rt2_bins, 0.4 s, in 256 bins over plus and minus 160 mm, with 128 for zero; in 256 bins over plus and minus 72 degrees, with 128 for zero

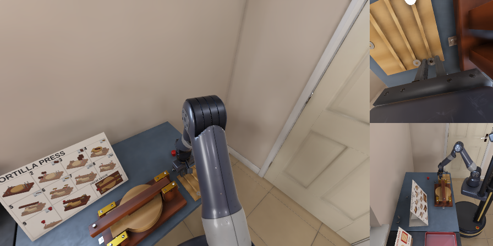R 484 21 843, 0 0 -100, -39 92 0, 20. Base. Camera 25 132 1566, 76 -20 -61, -25 -97 0

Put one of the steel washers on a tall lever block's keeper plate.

0 121 151 192 128 128 128 217 128 128 128
